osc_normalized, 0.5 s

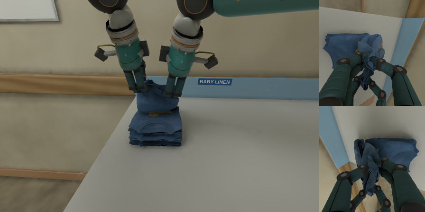R 601 -31 945, 53 13 -84, -85 5 -53, 0, tips 0 -5 141, 12 9 144, -12 9 145. L 614 49 957, 52 -16 -84, 84 -6 54, 0, tips 0 5 141, 12 -9 145, -12 -9 145. Base. Head 0 24. Camera 200 0 1073, 91 0 -41, 0 -100 0

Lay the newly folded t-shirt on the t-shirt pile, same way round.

[-0.115, 0.001, -0.169, -0.068, 0.056, -0.046, 1.00, 0.000, 0.000, 0.000, 0.000, 0.000, 0.000, 0.000, 0.000, 0.000, -0.152, 0.023, -0.204, 0.000, 0.060, 0.001, 1.00, 0.000, 0.000, 0.000, 0.000, 0.000, 0.000, 0.000, 0.000, 0.000, 0.000, 0.000, 0.000, 0.000, 0.000]
